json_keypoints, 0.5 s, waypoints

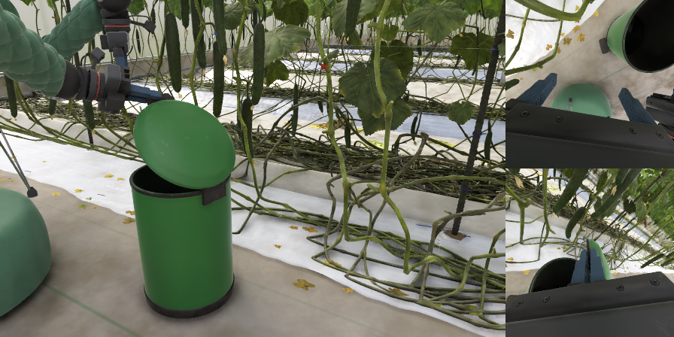R 618 -112 529, 93 25 -27, 37 -55 75, 5. L 540 46 555, 0 0 -100, 0 -100 0, 110. Camera 623 -1047 698, 23 90 -37, 97 -25 -1
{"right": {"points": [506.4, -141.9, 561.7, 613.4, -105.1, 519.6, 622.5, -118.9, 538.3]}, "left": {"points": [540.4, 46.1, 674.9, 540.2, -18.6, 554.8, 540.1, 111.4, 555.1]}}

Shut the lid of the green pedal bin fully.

{"right": {"points": [474.0, -91.9, 462.1, 588.4, -66.2, 434.2, 592.8, -72.8, 455.4]}, "left": {"points": [540.4, 45.9, 675.1, 539.9, -18.8, 555.0, 540.0, 111.2, 555.3]}}
